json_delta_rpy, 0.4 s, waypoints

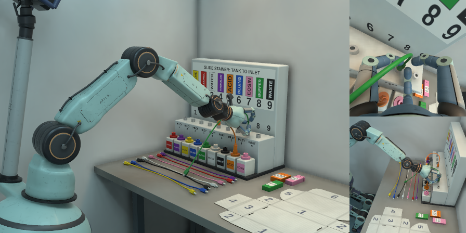R 784 -69 202, 92 1 -40, 1 -100 0, 18, tips 0 -18 133, 15 9 133, -14 8 133. Base. Camera -595 -1218 610, 63 75 -21, 76 -65 0

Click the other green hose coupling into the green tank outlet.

{"arm": {"position": {"x": -25.4, "y": -7.1, "z": 3.5}, "rotation": {"roll": -0.8, "pitch": -2.9, "yaw": 0.5}, "grip": 0.01, "thumb": {"thumb_x": 0.0, "thumb_y": 9.6, "thumb_z": -3.4}, "index": {"index_x": -9.9, "index_y": -5.6, "index_z": -4.8}, "middle": {"middle_x": 10.2, "middle_y": -5.8, "middle_z": -4.7}}}
